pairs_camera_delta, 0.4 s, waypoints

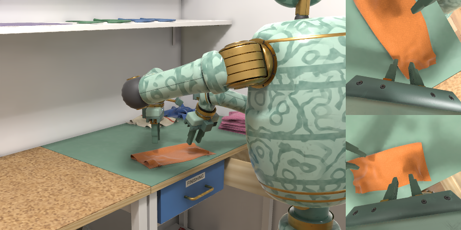R 76 90 1490, -25 77 58, 83 -14 54, 29. L -61 84 1494, 1 97 24, -13 24 -96, 29. Base. Camera 1312, 0 -97 -24

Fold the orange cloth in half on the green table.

R: position x=-25 y=+13 z=-13 rotation rx=-0.6 ry=-0.8 rz=-0.7 | L: position x=+19 y=+7 z=+29 rotation rx=+0.7 ry=+27.1 rz=+6.9 | base forward=+0 left=+0 turn_left=+0.0
